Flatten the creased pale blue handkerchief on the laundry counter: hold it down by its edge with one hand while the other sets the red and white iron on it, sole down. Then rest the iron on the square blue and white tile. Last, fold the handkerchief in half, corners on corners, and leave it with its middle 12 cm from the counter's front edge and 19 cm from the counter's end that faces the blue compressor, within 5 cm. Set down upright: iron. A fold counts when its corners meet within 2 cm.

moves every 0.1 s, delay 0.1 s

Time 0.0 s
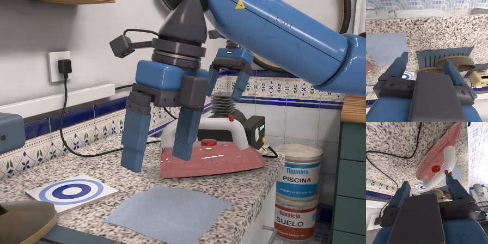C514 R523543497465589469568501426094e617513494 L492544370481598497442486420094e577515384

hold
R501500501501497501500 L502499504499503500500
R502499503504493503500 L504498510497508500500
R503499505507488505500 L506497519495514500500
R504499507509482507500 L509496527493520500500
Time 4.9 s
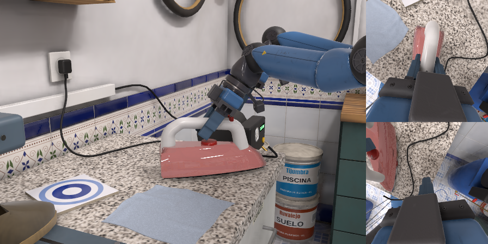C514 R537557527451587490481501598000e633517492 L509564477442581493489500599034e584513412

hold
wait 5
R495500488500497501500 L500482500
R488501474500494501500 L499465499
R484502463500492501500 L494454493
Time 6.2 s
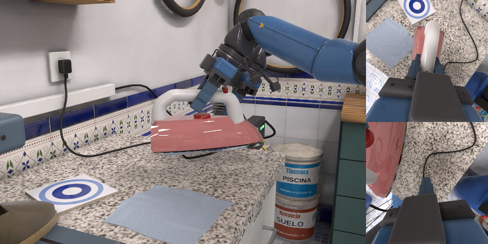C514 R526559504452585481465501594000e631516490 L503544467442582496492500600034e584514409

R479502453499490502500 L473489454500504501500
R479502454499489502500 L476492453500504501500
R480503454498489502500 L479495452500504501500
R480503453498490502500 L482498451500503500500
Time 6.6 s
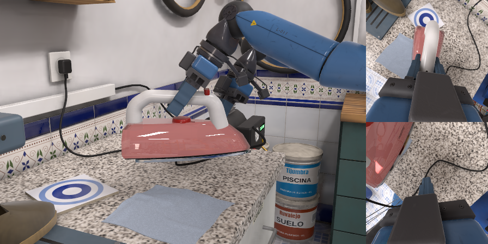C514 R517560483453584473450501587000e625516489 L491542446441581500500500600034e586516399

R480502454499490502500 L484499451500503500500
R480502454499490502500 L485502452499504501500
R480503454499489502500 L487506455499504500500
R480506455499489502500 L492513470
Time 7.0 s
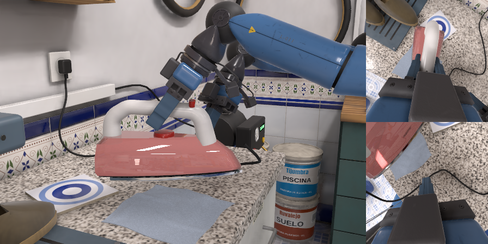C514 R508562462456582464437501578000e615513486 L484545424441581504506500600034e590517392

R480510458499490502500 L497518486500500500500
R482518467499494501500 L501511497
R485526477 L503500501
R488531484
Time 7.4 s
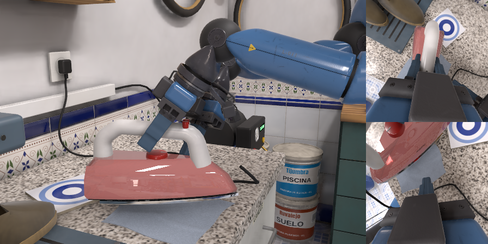C514 R499569445460581458428501570000e602508481 L482552418441581504507500600034e592517390

R490531489500500501500
R494525494 L502496500
R498519498
R500516500
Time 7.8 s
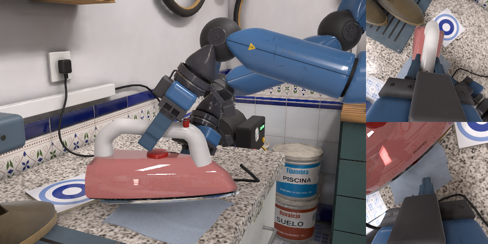C514 R495582440459581458428500570000e592501478 L482552418441581504507500600034e591517390

R501514501
R502508501
hold
hold
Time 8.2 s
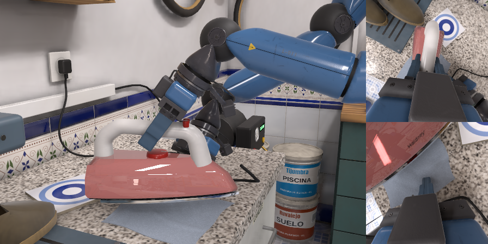C514 R494586440459581458428500570000e586497477 L482552418441581504507500600034e591517390

hold
L501504500
L502511500
L503514500500500499500
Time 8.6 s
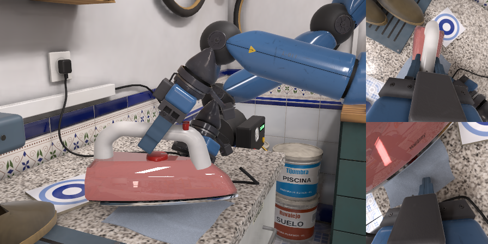C514 R494586440459581458428500570000e586497477 L482554418441580504507500600034e591517390

L502514500
L502513500
L501514500500500500513
L501508501
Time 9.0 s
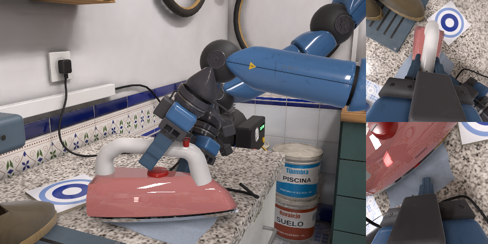C514 R494586440459581458428500570000e586497477 L482562418441581505507500600034e592517390

L502500500
hold
R502503501
hold
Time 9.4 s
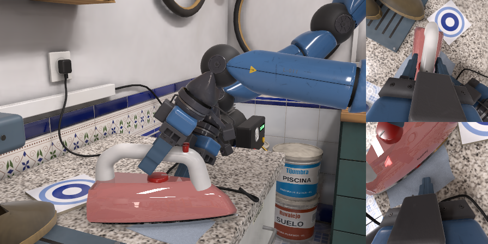C514 R495586440458581458428500570000e586497477 L482563418441580505507500600047e592517390

hold
hold
hold
hold
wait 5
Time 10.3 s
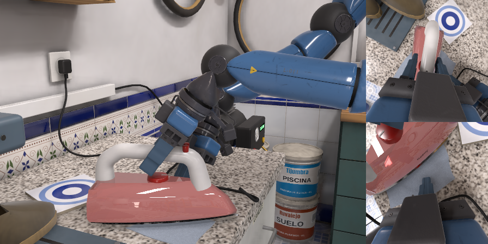C514 R495586440459581458428500570000e586497477 L482563418441581505507500600047e592517390

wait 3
L499501501
hold
L499500500
hold
hold
L499500500500500500460
L500500500500500500460
L500500500500500500460
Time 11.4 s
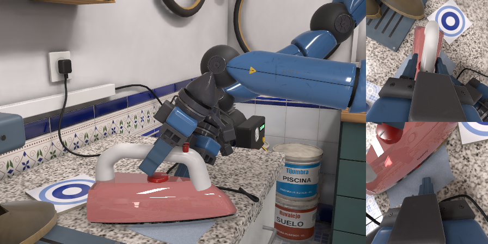C514 R495586440459581458428500570000e586497477 L482563418441581505507500600047e592517390

hold
L499500500500500500464
hold
R502501501
R506493505
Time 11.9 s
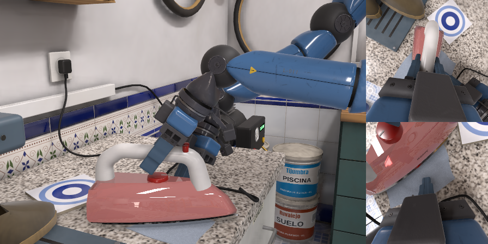C514 R495586440459581458428500570000e586497477 L482563418441581505507500600034e592517390

R509484509
R512477512
R516468516
R519462519 L500498500
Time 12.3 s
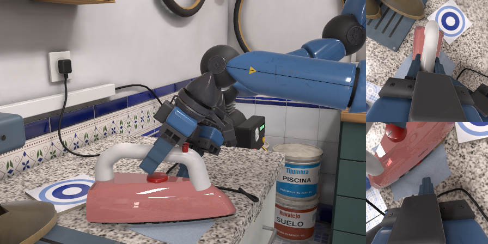C514 R498580444459581458428500570000e596504479 L482563418441581505507500600034e592517390

R521459521 L500485500
R521457522500501500500 L500469501
R522456523499505501500 L498455503
R523456524499510502500 L498447505500499501500
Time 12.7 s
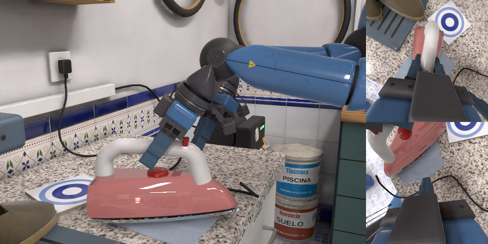C514 R506562453459581458429500570000e611512484 L482558418442581504507500600034e592517390

R524456524499512502500 L494446509500496501500
R524456524498512502500 L489450514501492501500
R524458524498513502500 L482454520501488501500
R523458525499513502500 L477456525500484501500
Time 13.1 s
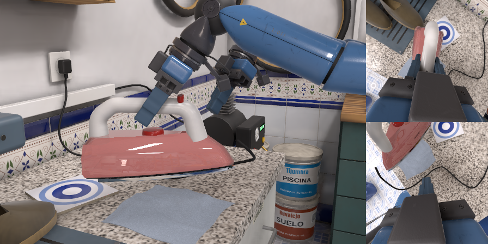C514 R516543463450579464441499581000e624515486 L479539421442581500500500600034e584516394

R523458525499512502500 L475457528500483501500
R523458526498512502500 L476458529501484501500
R524457525498513502500 L478458529502484501500
R524459524499512502500 L479458528501484500500
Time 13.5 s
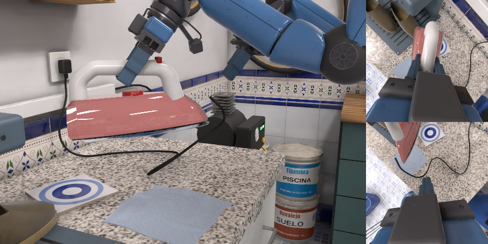C514 R526525474441576473458500591000e632517487 L468522433443581485475501597033e565509407

R520467519499510501500 L478461525501483500500
R514476513499507501500 L477464522501483501500
R507487507500504501500 L473468519501485501500
R503496502 L469471516501487500500
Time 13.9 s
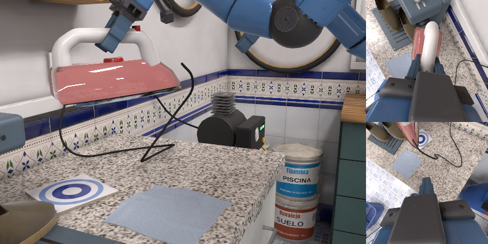C514 R534510483436574481472501596000e633517487 L457507444449581470449500586033e547494421

L465478509501489500500
L462485502501490500500
L464490498500492500500
L470491496500494501500
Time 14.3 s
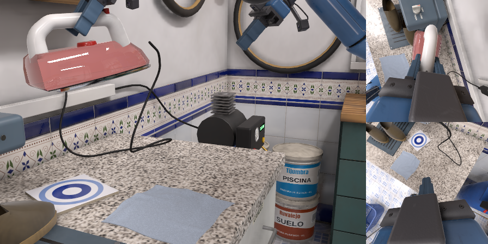C514 R534509483436574482473500596000e633517487 L443500448456581462435500576033e532473429

L481493496501496500500
L493493499
L501494501501500500500
hold
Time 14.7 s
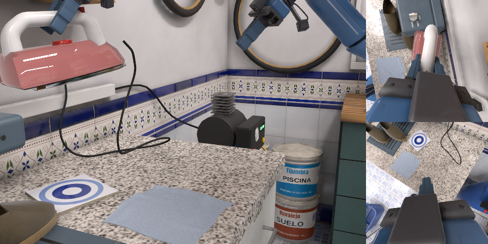C514 R534509483436574482473500596000e633517487 L431499446459581458429500570033e525458431

hold
hold
L502495500
R502498499 L503494499
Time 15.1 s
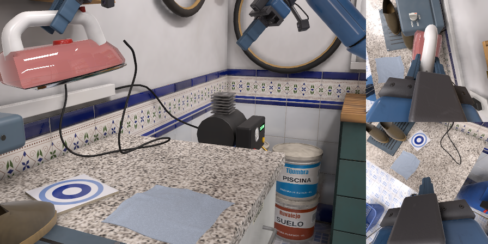C514 R534509483436574482473500596000e633517487 L431499446459581458429500570033e525458431

R503498499 L504493499
hold
L504495501501499500500
R503498500 L503495501
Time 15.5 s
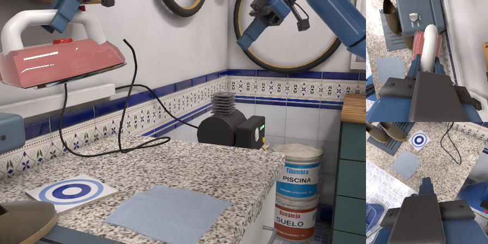C514 R534509483436574482473500596000e633517487 L431499446459581458429500570033e525459431

hold
R502499500
R502503500e499503500 L503499500e500502501
R502508499e499508500 L503503500e500507501
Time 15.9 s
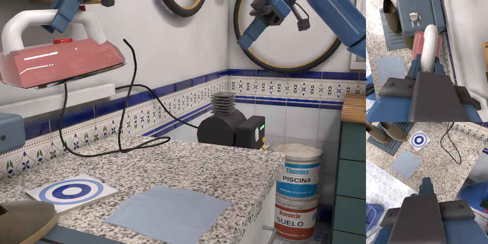C514 R534509483436574482473500596000e633517487 L431499446459581458428500570033e525459431

R502512499e499514500 L503508500e500512501
R502516500e499518500 L502512501e500516501
R502520500e501520500 L502517501e500519501
R502525500e504521500 L502521501e500520501
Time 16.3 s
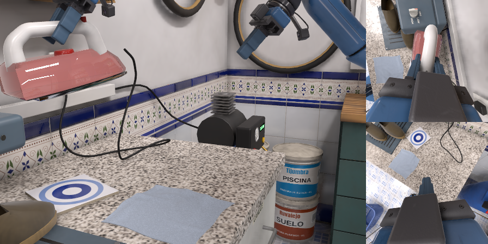C514 R534516483436574482473500596000e633522487 L431506446459581458428500570033e525464431

R502524500e503521500 L503520500e500520501
R502520500e500520500 L503516500e500519501
R502518499e499520500 L503513500500500500500e500518501
R502519499e499520500 L503515500e500519501
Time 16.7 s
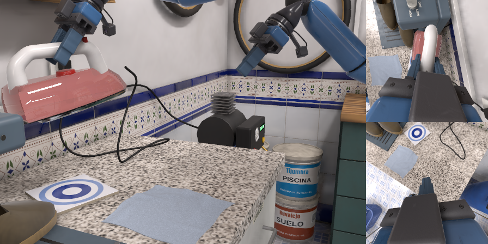C514 R534527483436574482473500596000e635532487 L431516446459581458428500570033e525474431

R502519500e500520500 L503516501e500519501
R502518500e499520500 L502515501e500519501
R502519500e499520500 L502515501e500519501
R502520500e500520500 L502516500e500519500
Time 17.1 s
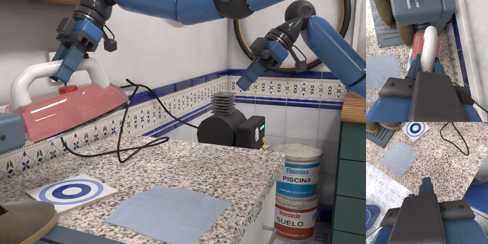C514 R534536483436574482473500596000e635541487 L431525446459581458428500570033e525483431

R502519499e499520500 L503515500e500519500
R502518499e499520500 L503514500e500519500
R502519500e499520500 L502515500e500519501
R502519500e499520500 L502516500e500519501
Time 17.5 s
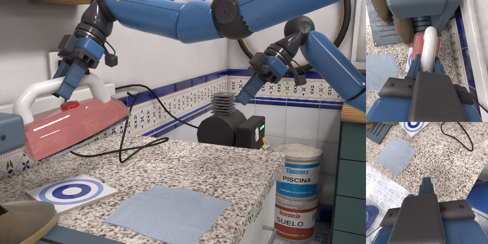C514 R534545483436574482473500596000e635550487 L432534446459581458428500570033e525492431

R502519500e499520500 L502515500e500519501
R502519500e499520500 L502515501e500519501
R502520499e500521500 L502516501e500519501
R502519499e499521500 L503516500e500520501
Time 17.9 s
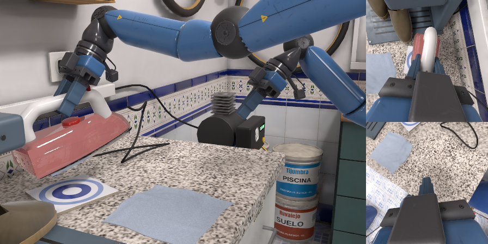C514 R534554483436574482473500596000e634559487 L431543446459581458428500570033e525501431

R501519500e499520500 L503515500e500520500
R501518500e499520500 L502514500e500518501
R502514500e496520500 L502510501e499517501
R502509500e495515501 L502505501e499513501
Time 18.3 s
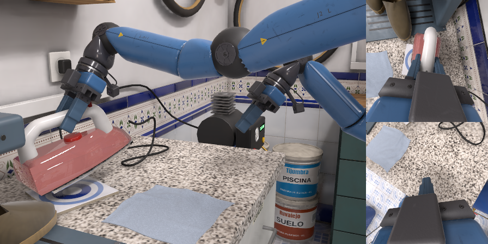C514 R534563483436574482473500596000e634568487 L432552446459581458428500570033e525510431

hold
R502500499 L502496500
hold
hold
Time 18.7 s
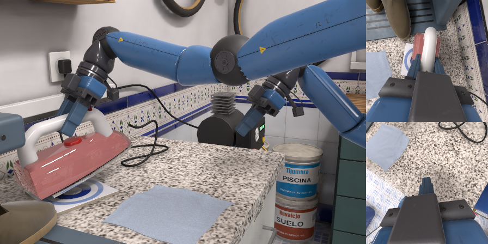C514 R534564483436574482473500596000e633572487 L431554446459581458428500570033e525514431

hold
L497499495
L493503490
L494504490499499501500
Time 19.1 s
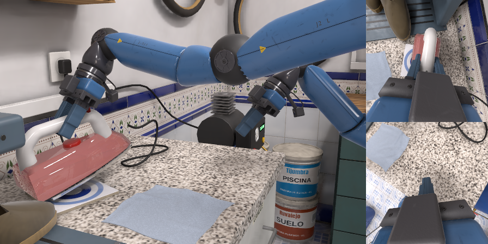C514 R534564483436574482473500596000e633572487 L430555445459581458428500570033e524513430

L498503494498500502500
L503503501496500504500
L507503505495500505500
L509503507495500505500
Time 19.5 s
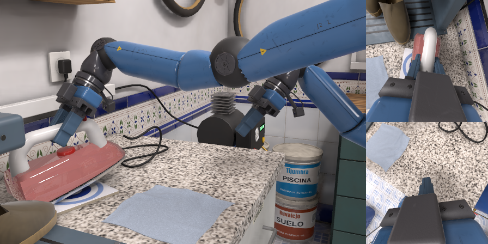C514 R534564483436574482473500596000e633572487 L429558443455577454428500570033e525515430

L507502506495500505500
L505500504
L502501500499500501528
hold
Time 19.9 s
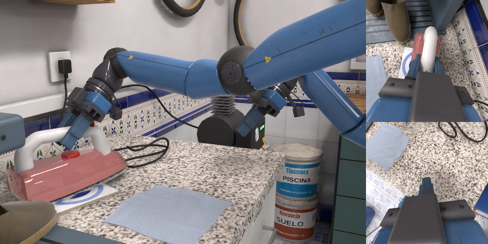C514 R535564483436574482473500596000e633572487 L431560445450571450429500570033e528519432

hold
hold
hold
hold
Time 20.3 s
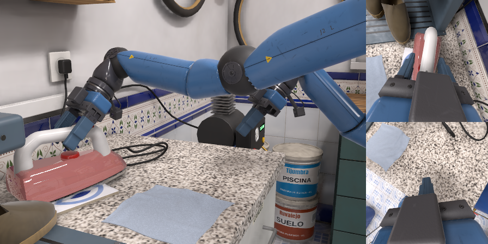C514 R535564483436574482473500596000e633572487 L431560445450570449429500570061e528519432

hold
hold
hold
hold
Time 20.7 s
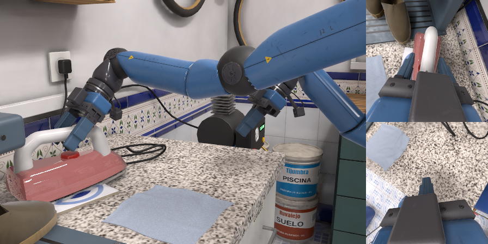C514 R535564483436574482473500596000e633572487 L431560444450571449428500570061e528519432

hold
L500500500
L499501500
L499501500
hold
L500500500
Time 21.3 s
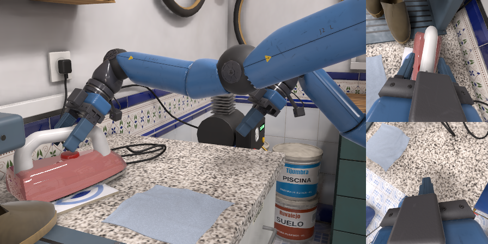C514 R535564483436574482473500596000e633572487 L431561445451571449429500570061e528519432

hold
L500499500
R500497500 L500496500
R500490500e499491500 L500490500e499490500
R500482500e500482500 L500483500e500481500
